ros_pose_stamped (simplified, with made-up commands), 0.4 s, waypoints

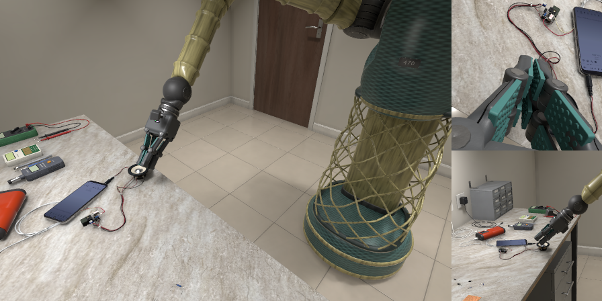R 985 -416 79, 70 19 -69, 27 -96 0, 2. Camera 1236 153 481, -60 -59 -53, -70 71 -1
pose: {position: {x: 0.9846, y: -0.4159, z: 0.0794}, orientation: {x: -0.911, y: -0.124, z: -0.390, w: 0.052}}
gripper: {position: 0.0019}

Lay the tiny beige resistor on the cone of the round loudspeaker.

pose: {position: {x: 0.9963, y: -0.4597, z: 0.0648}, orientation: {x: -0.910, y: -0.124, z: -0.392, w: 0.052}}
gripper: {position: 0.0000}
